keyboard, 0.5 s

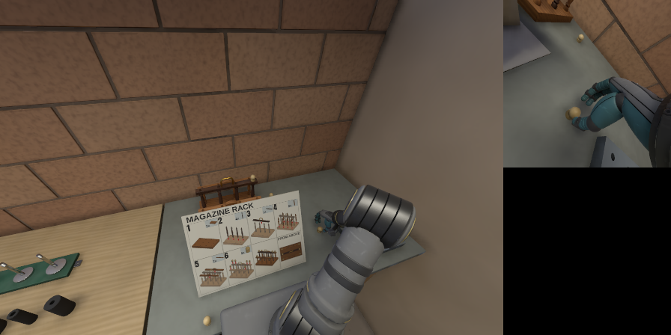R 316 671 440, 0 100 0, -29 0 96, 33, tips 13 16 104, 20 62 105, 5 63 106. Base. Camera 719, 0 61 79, 100 0 0

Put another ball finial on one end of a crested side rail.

> f20 x6 thumb 0 5 -1 index 0 -3 0 middle 0 -4 -1
